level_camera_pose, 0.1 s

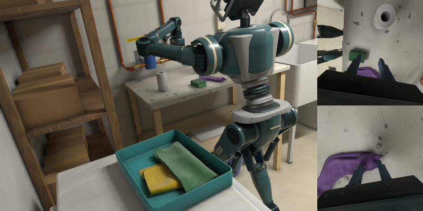R 270 474 1748, -22 97 -6, 3 7 100, 40. L 80 319 1515, 0 100 1, -38 -1 92, 49. Base. Camera 1390, -5 38 92, 99 14 0
R567619687478597494503507600040 L520580629500600501462499592049 B500500500

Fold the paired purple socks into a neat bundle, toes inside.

R568616689480598498505503600040
